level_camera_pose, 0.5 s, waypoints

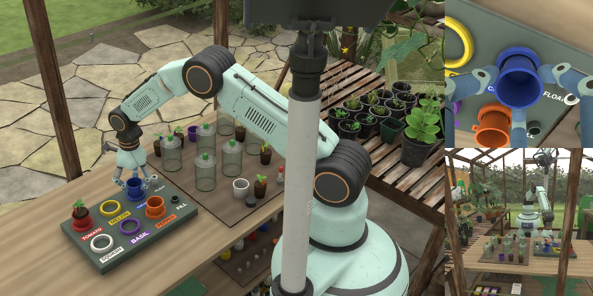R -265 991 1119, 0 100 0, 82 0 57, 45, tips 0 -31 146, 27 15 146, -25 14 146. Base. Camera 1076, 1 60 80, 100 -1 0
R434748530500600500582500557045t500500500i500500500m500500500 B500500500

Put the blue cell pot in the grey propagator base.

R434750530500600500582500557030t500504499i495497498m505496499
